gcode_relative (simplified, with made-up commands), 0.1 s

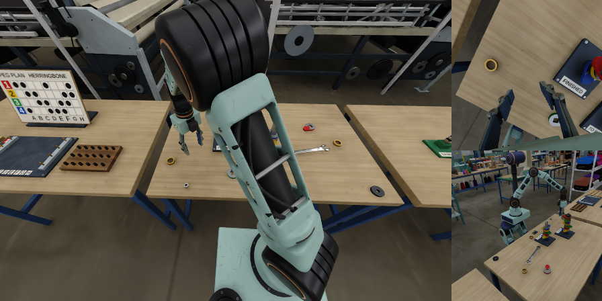R 435 309 956, -1 -1 -100, 75 -66 0, 67. Base. Camera -4 139 1487, 62 3 -78, 5 -100 0

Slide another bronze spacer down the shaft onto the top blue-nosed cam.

G91 G1 X-3.4 Y24.7 Z-9.1 A0.1 B-0.2 C-0.7 S66.9
